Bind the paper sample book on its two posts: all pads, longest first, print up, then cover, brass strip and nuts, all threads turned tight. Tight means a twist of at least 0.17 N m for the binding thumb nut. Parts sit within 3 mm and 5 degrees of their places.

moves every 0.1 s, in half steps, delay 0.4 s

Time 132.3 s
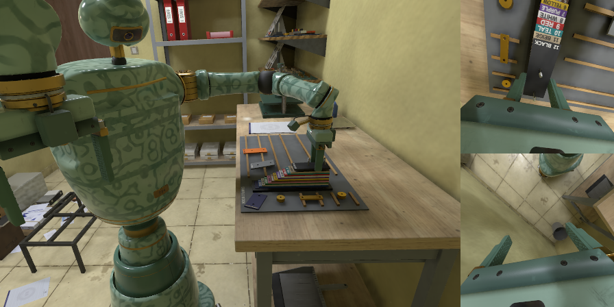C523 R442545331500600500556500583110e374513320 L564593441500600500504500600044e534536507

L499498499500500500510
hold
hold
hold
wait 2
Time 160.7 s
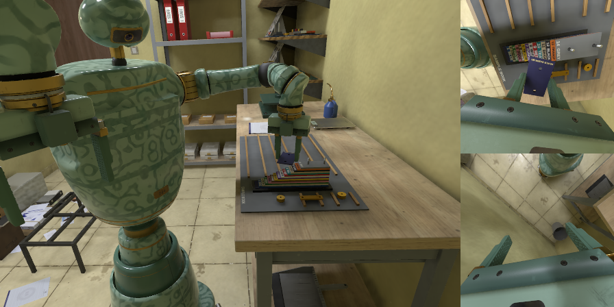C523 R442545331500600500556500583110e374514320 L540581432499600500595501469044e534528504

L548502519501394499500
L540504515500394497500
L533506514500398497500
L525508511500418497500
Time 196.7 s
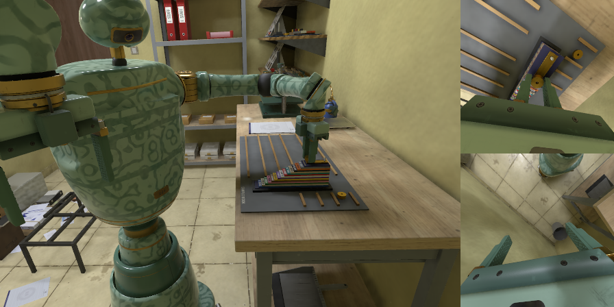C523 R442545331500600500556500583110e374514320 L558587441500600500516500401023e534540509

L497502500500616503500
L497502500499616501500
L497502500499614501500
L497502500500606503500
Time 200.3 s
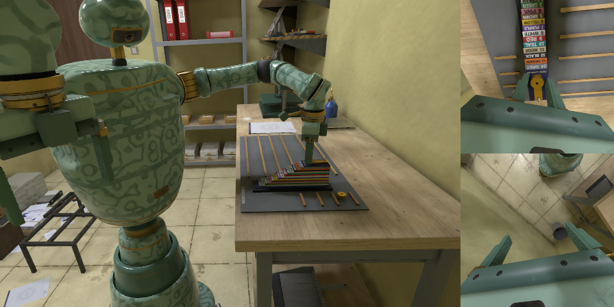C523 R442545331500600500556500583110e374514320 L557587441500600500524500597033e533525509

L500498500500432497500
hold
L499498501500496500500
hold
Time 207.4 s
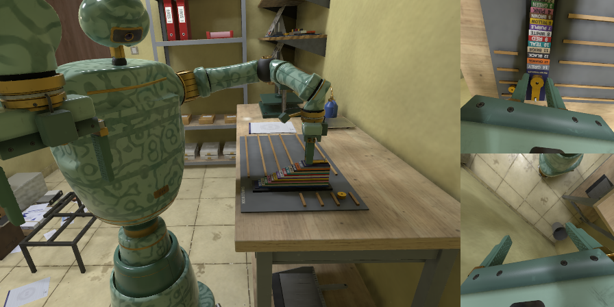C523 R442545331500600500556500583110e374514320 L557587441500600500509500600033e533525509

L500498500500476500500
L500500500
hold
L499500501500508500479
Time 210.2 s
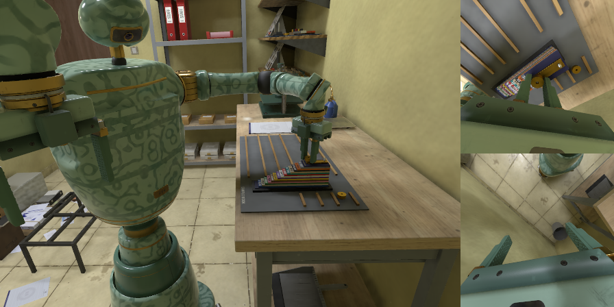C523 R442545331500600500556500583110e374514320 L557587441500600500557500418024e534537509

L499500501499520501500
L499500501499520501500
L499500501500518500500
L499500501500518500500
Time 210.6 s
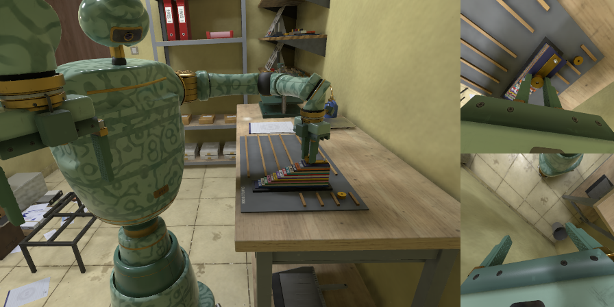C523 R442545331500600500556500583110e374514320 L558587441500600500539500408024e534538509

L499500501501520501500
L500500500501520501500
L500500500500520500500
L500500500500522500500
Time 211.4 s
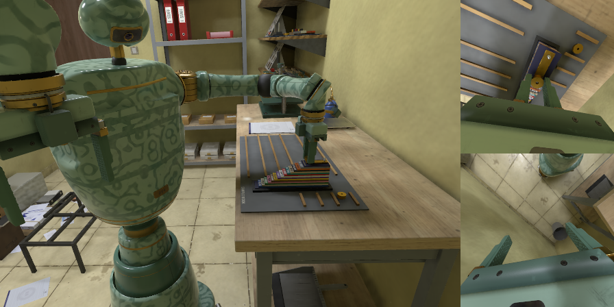C523 R442545331500600500556500583110e374514320 L558587441500600500511500401024e534540509

L499498501500488500500
hold
hold
hold
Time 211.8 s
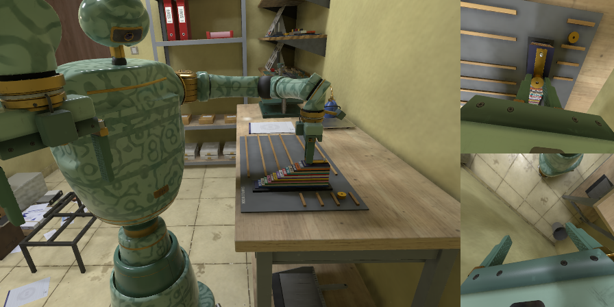C523 R442545331500600500556500583110e374514320 L557587441500600500484500401024e534541509

hold
L500498500500522500500
L500500500500546500500
L500500500500558500500
L500500500500556500500
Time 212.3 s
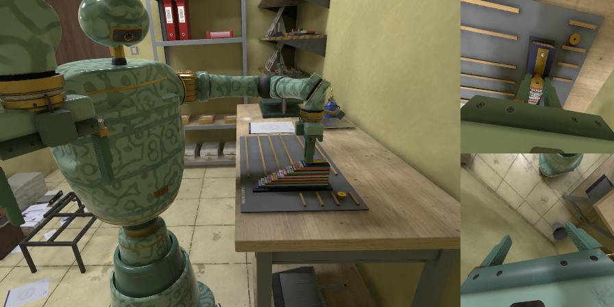C523 R442545331500600500556500583110e374514320 L557587441500600500491500400023e534541509

L499500501500544500500
L499500501500530500500
L499500501500520500500
L500500500499518501500
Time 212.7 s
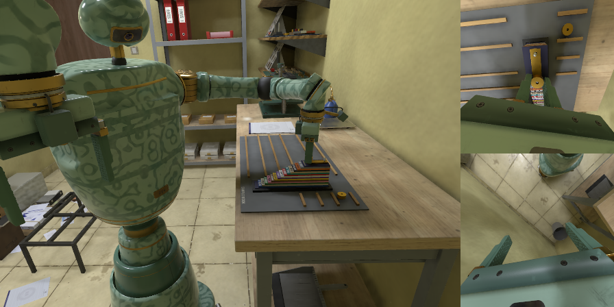C523 R442545331500600500556500583110e374514320 L558587441500600500461501408024e534542509

L500500500499520501500
L499500501500522500500
L499500501500534500500
L499498501500544500500
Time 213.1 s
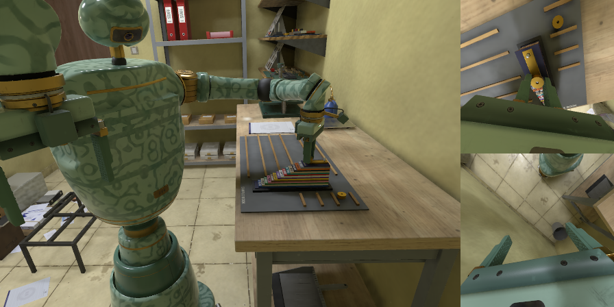C523 R442545331500600500556500583110e374514320 L558587441501600500443501418024e533544508

L500498500500532500500
L500498500500514500500
hold
hold
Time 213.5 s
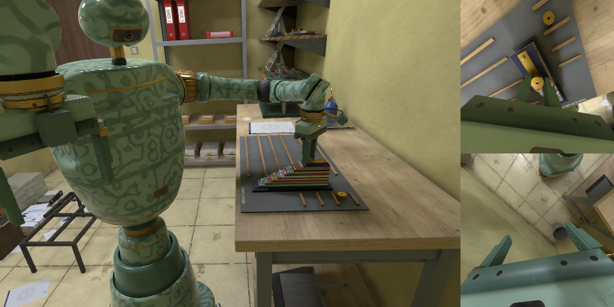C523 R442545331500600500556500583110e374514320 L558587441500600500427500432024e533545508

L500500500500502500514
hold
hold
hold
L497494500
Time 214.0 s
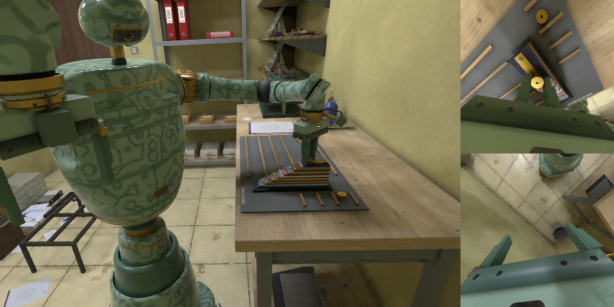C523 R442545331500600500556500583110e374514320 L558587441500600500421500439024e533546508

L499488499
L503484497
L507482495
L508482491500488500500
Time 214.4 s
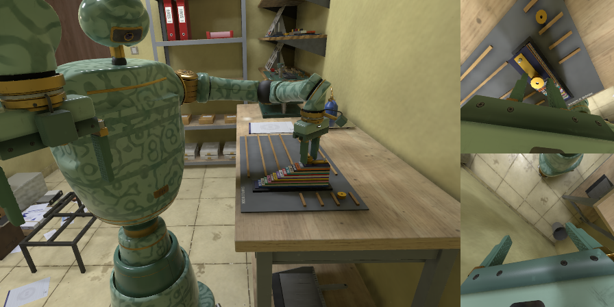C523 R442545331500600500556500583110e374514320 L558587441500600500420500440038e533546508

L512484487500466500500
L518488484501438499500
L520492481501412499500
L522496479500396497500
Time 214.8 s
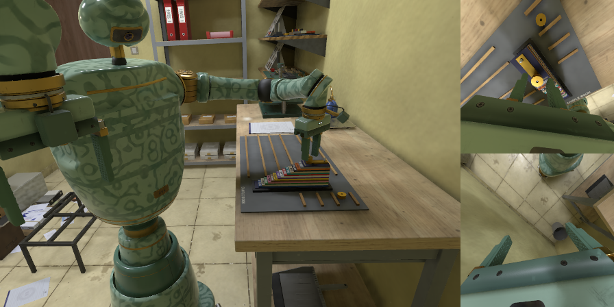C523 R442545331500600500556500583110e374514320 L559584441500600500421500439038e534544507

L523498480500392497500
L522500479501390499500
L520502481501390499500
L520506481500390497500
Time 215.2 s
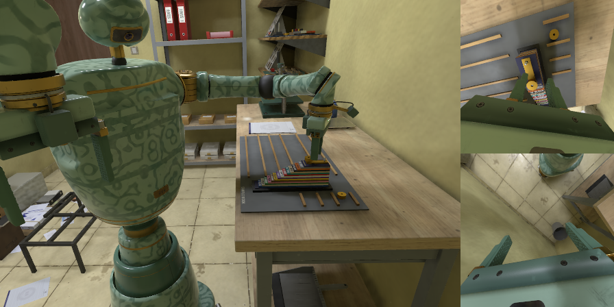C523 R442545331500600500556500583110e374514320 L562582437500600501461501408038e535540503

L519508482500390497500
L518512484500392497500
L516514482500392497500
L515518484500390500500
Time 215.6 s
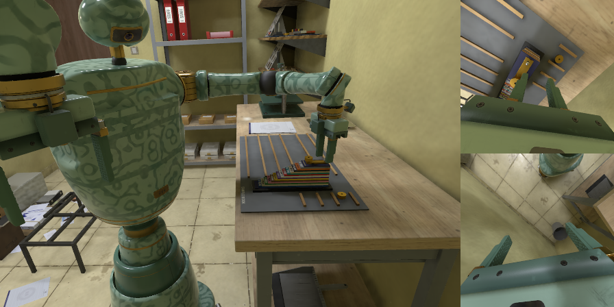C523 R442545331500600500556500583110e374514320 L567583432500600501539501408038e535536497

L516520485500390500500
L516524485500390497500
L513526485500392497500
L512528487500392497500e497496476
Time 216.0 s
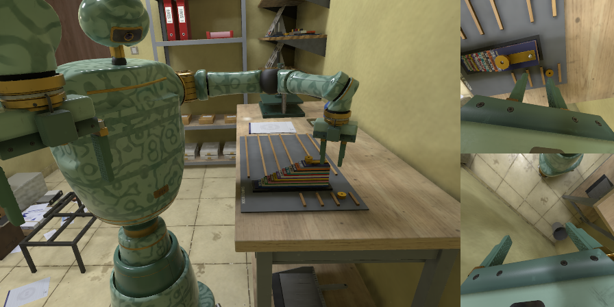C523 R442545331500600500556500583110e374514320 L571586428500600500593500464038e535533492

L514530488501390499500e496498472
L512530489500390500500e496500475
L511528491499390499500
L508522491500404497500
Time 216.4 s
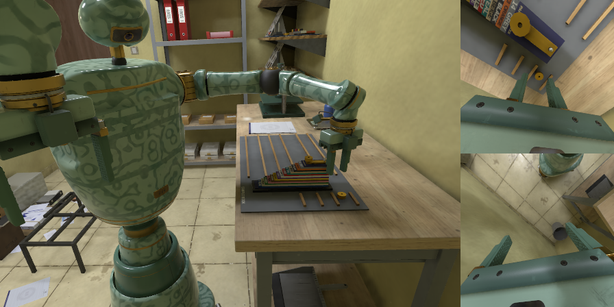C523 R442545331500600500556500583110e374514320 L574591425500600500590500543038e535533486

L508520494501424499500
L505516494500452500500
L504512496499478499500
L501508499
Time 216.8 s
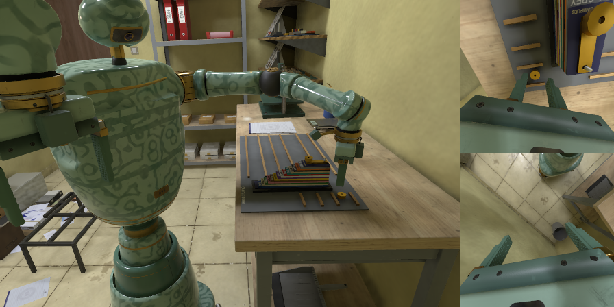C523 R442545331500600500556500583110e374514320 L577598423500600500532500595038e534533480

L500502500
hold
hold
hold
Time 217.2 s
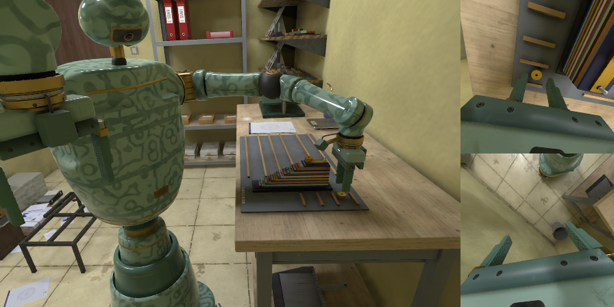C523 R442545331500600500556500583110e374514320 L578601422500600499502501600038e533534477

L500512500
L500526500
L499532499
L500528500
L499522501
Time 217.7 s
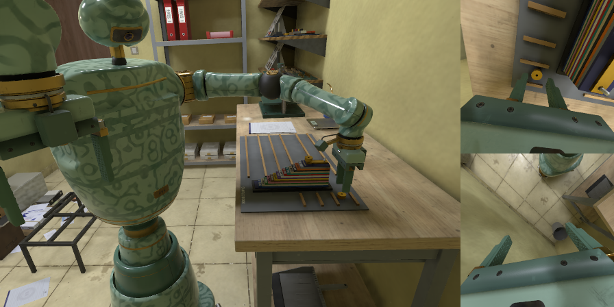C523 R442545331500600500556500583110e374514320 L578601422500600499503501600038e533534477

L499514501
L500508500
hold
hold
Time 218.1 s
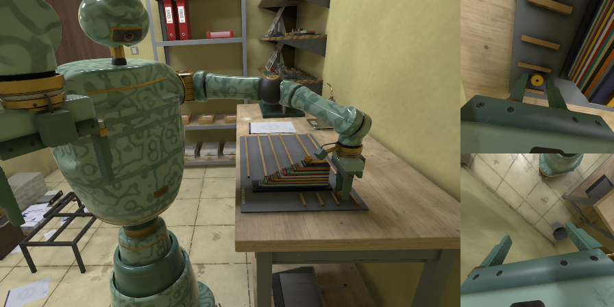C523 R442545331500600500556500583110e374514320 L579608421500600499503501600038e533538476

L499498501
hold
L499498501500500500477
hold
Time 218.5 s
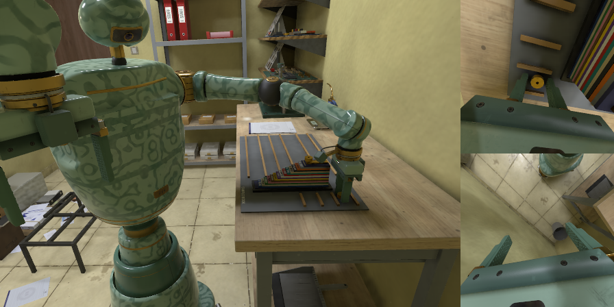C523 R442545331500600500556500583110e374514320 L579609421500600499503501600038e533539475

hold
hold
L500496500
L500474500
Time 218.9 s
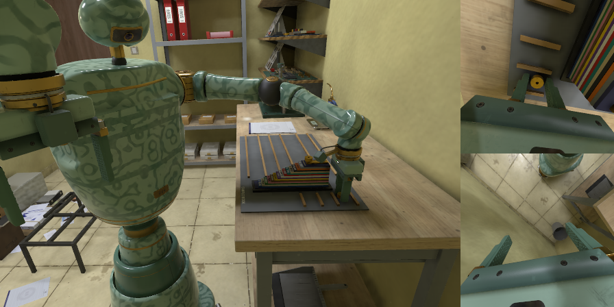C523 R442545331500600500556500583110e374514320 L578609421500600499503501600024e533539476

L499448501
L497424506e504452514
L496412510
L494414513
L491426519
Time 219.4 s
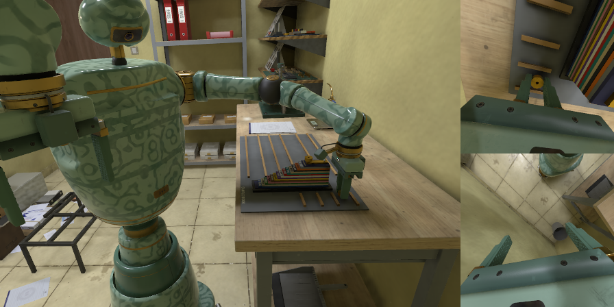C523 R442545331500600500556500583110e374514320 L579606421500600499503501600024e533538476

L489442525
L488456532
L484472539
L483484546
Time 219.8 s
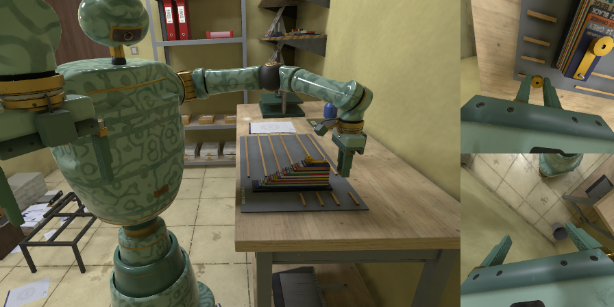C523 R442545331500600500556500583110e374514320 L578589423500600499503501600024e534528480

L479496554
L477506555
L481514542
L489516525
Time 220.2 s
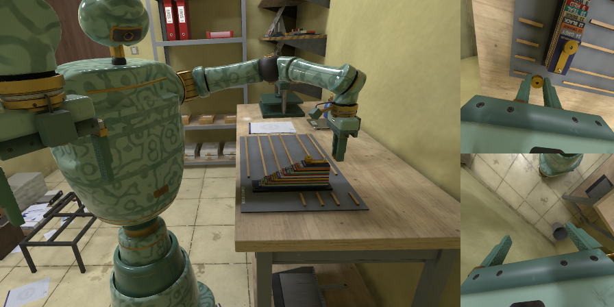C523 R442545331500600501556500583110e374514320 L575581431500600499503501600024e534522489

L495512512
hold
hold
hold
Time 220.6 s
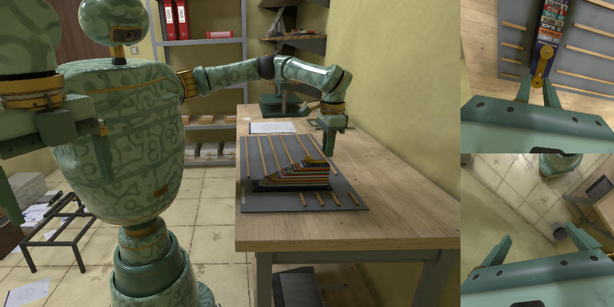C523 R442545331500600500556500583110e374514320 L571582440500600499503501600024e534522502

hold
L497498500
L497500500
L499502501
L499506501
L500506500
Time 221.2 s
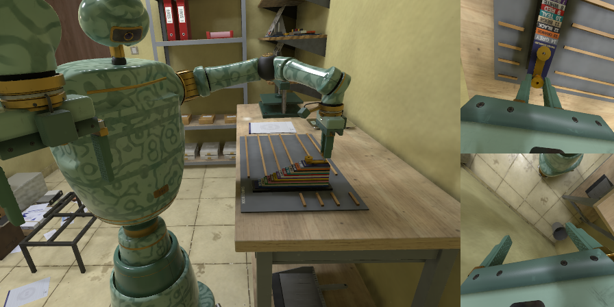C523 R442545331500600500556500583110e374514320 L570584441500600499503501600024e534522503

L500506500
L499508501
L499508501
L500510500
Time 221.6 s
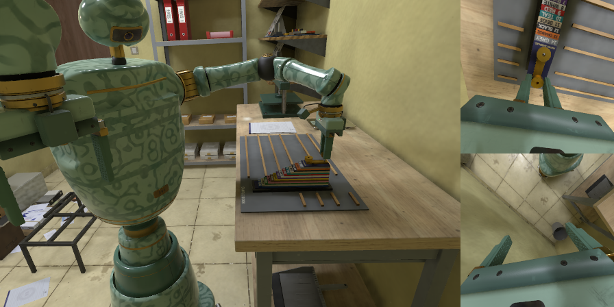C523 R442545331500600500556500583110e374514320 L570584441500600499503501600024e534523503

hold
L499498501
hold
hold
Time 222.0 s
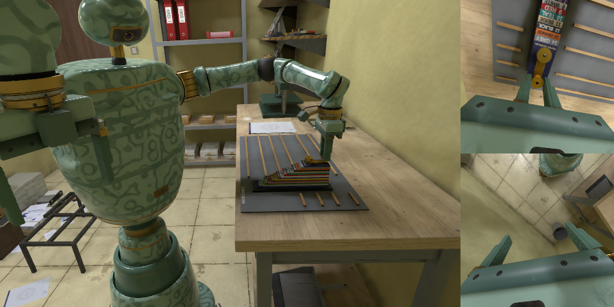C523 R442545331500600500556500583110e374514320 L570586441500600499503501600024e534524503

hold
hold
hold
L500498500500546500500
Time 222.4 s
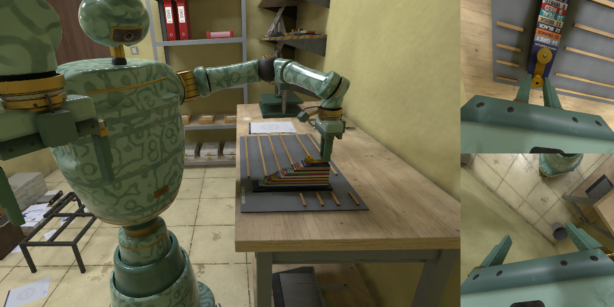C523 R442545331500600500556500583110e374514320 L570586441500600499503501600024e534524503

L499500501501594501500
L499500501501614501500
L499500501499614501500
L499500501499612501500
L499500501500614500500
L499500501501614501500
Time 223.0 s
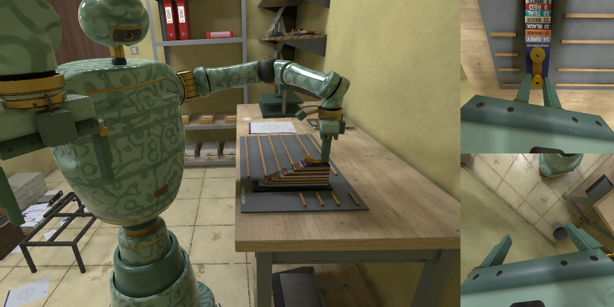C523 R442545331500600500556500583110e374514320 L570586441500600500535500594024e534526503

L499500501500614503500
L497500500499614501500
L497500500499614501500e500514500
L497500500500614503500
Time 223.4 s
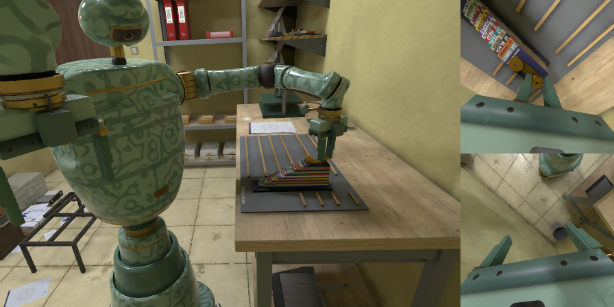C523 R442545331500600500556500583110e374514320 L570586441500600500593500537024e534531504

L497500500500614503500
L497500500500614503500
L497500500500614503500
L497500500499614501500
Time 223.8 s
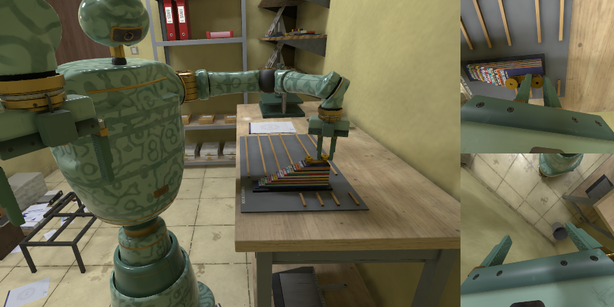C523 R442545331500600500556500583110e374513320 L570586441500600500590500456024e535535504

L497500500499614501500
L497500500500614503500
L496502502500614503500
L496502502499614501500
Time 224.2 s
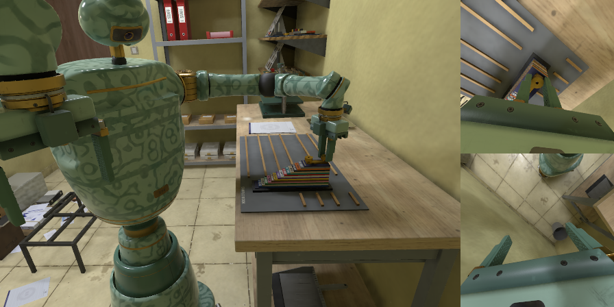C523 R442545331500600500556500583110e374513320 L570586441500600501527500404024e535539503

L497502500499616501500
L497502500500616503500
L497502500500610503500
L497502500499586501500
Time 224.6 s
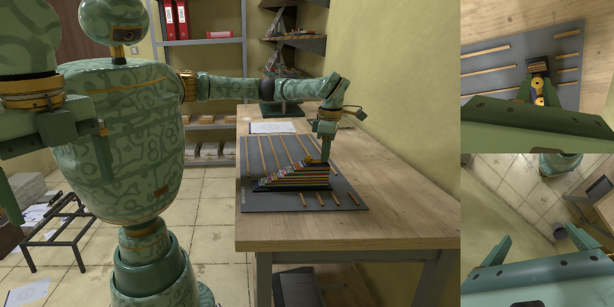C523 R442545331500600500556500583110e374513320 L570586441500600501447501415024e534543502

L499502501499558501500
L499502501500530503500
hold
hold
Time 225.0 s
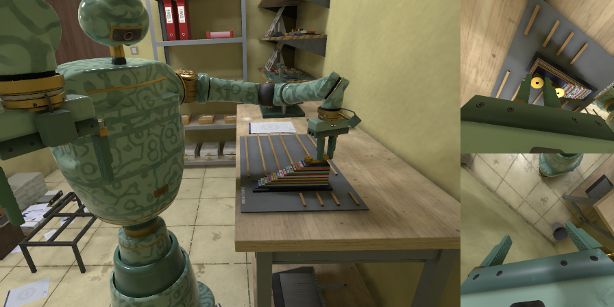C523 R442545331500600500556500583110e374513320 L570586441501600501402501482024e534548501

L499502501500454500510
L499502501500408500500
L499502501500386500500
L499496501501384499500
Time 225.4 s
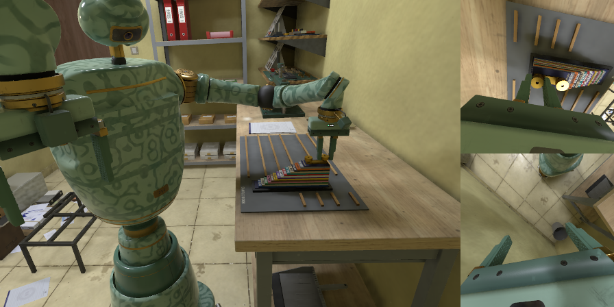C523 R442545331500600500556500583110e374513320 L570586441501600500401501510024e533550501

L499496501501386499500
L500498500501386499500
L500500500501386499500
L500498500501386499500
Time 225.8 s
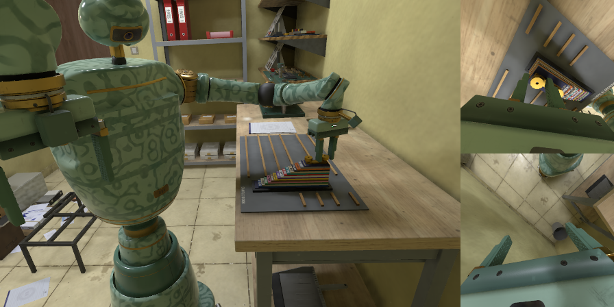C523 R442545331500600500556500583110e374513320 L570587441500600500409500458034e534547502

L499498501500386497500
L499498501500386497500
L499498501500386500500
L500498500500386500500
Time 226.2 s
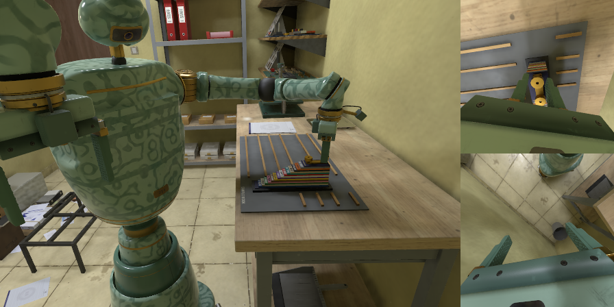C523 R442545331500600500556500583110e374513320 L570587441500600501471501404034e534542503

L500498500501386499500e501474499
L500498500501386499500
L499498501500386500500
L499498501500386500500
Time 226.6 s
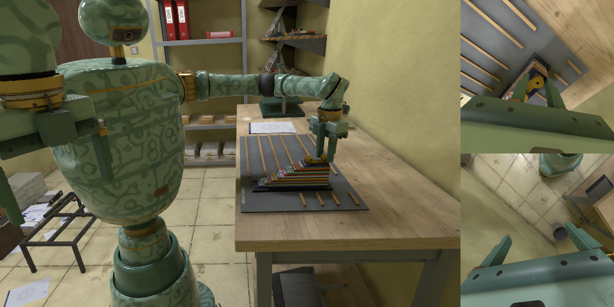C523 R442545331500600500556500583110e374513320 L570587441500600500551500414034e535538503

L500498500501386499500
L499500499501386499500
L499498499500386497500
L499498501500388497500
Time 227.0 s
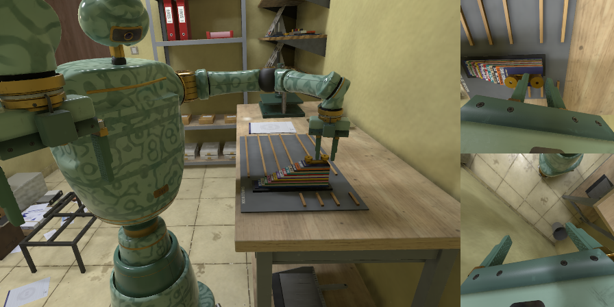C523 R442545331500600500556500583110e374513320 L570587441500600500598501481034e535533504

L500498503500386500500e497474500
L500498500500386500500
L500498500500386500500
L500498500500386497500
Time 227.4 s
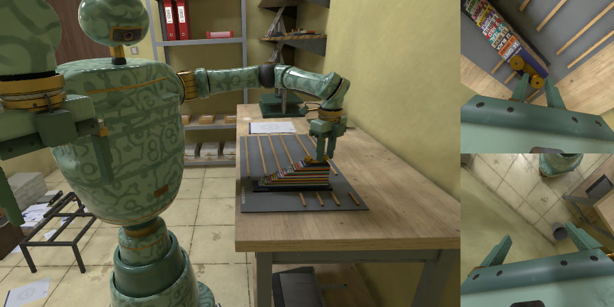C523 R442545331500600500556500583110e374513320 L570587441500600500580500560034e534529504

L499498501500386497500
L499498501500386500500
L500498500500386500500
L500500500501394499500
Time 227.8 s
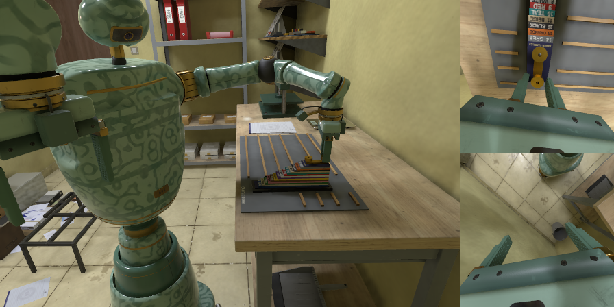C523 R442545331500600500556500583110e374514320 L570587441500600500509500600034e534524503

L499500501499434499500e498482496
L499498501499476499500
L499498501500496500500
hold
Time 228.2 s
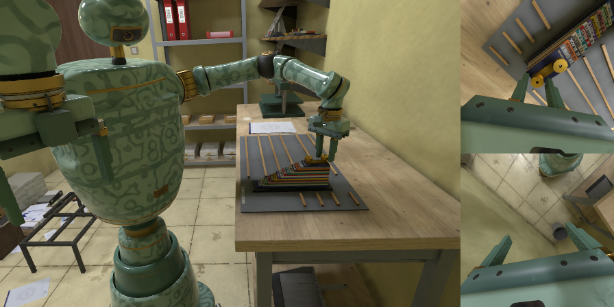C523 R442545331500600500556500583110e374514320 L570587441500600500432500573034e533520502

hold
L500500500500548500479
L500498500500594500500
L499500501499612501500
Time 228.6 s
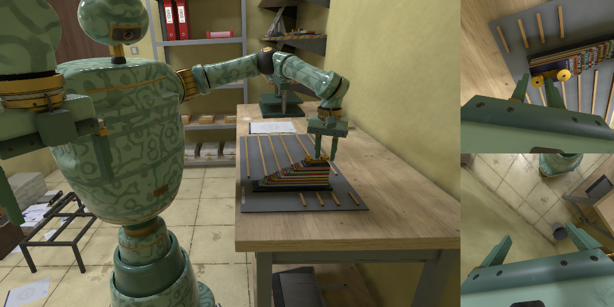C523 R442545331500600500556500583110e374513320 L570587441500600500413500549034e533518501

L499500501499614501500
L499500501500614500500
L499500501500614500500
L499500501500614503500
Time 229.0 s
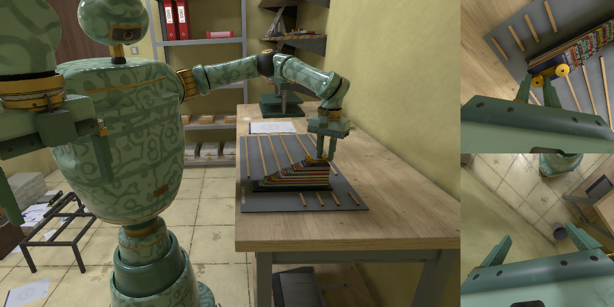C523 R442545331500600500556500583110e374513320 L570587441500600500434500575024e533520502

L497500500500614503500
L497500500500614503500
L499500501499614501500e501514501
L499500501499614501500
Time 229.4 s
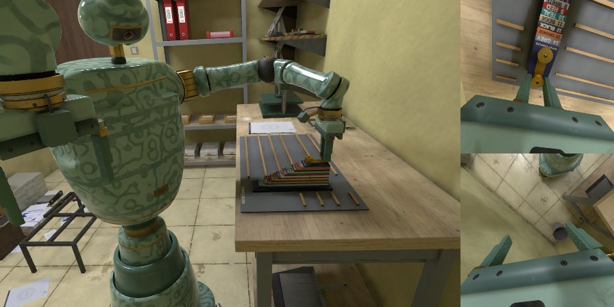C523 R442545331500600500556500583110e374513320 L570587441501600499511500599024e534525503

L499500501499614501500
L497500500499614501500
L499500501499614501500
L499500501501614501500
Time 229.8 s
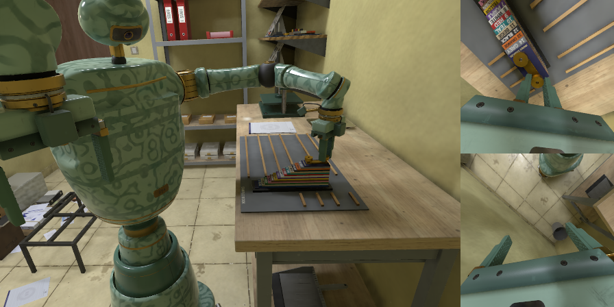C523 R442545331500600500556500583110e374513320 L570587441500600500581500558024e534529504

L499500501501614501500
L497500500499614501500
L497500500499614501500
L497500500499614501500
